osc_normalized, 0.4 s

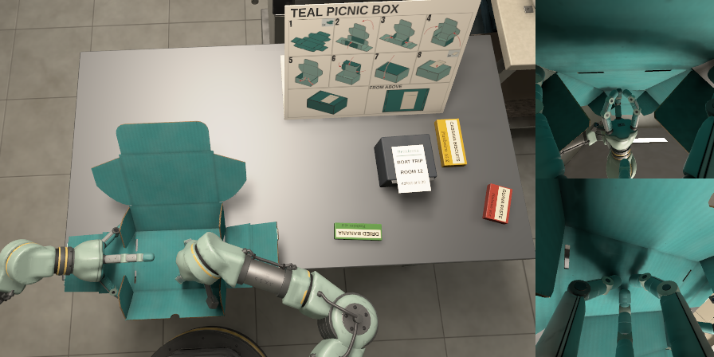R 481 -74 20, 2 31 -95, 22 93 31, 14, tips 0 -14 145, 14 8 147, -13 8 146. L 494 35 48, 1 -86 -51, 88 25 -40, 142, tips 0 109 127, 94 -54 130, -95 -55 129. Base. Camera 419 -253 1016, 25 -1 -97, -5 -100 0

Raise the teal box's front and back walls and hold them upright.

[0.000, 0.000, 0.000, 0.000, 0.000, 0.000, 0.60, 0.000, 0.000, 0.000, 0.000, 0.000, 0.000, 0.000, 0.000, 0.000, -0.019, 0.000, 0.082, -0.113, 0.061, 0.009, -1.00, 0.000, 0.000, 0.000, 0.000, 0.000, 0.000, 0.000, 0.000, 0.000, 0.000, 0.000, 0.000]
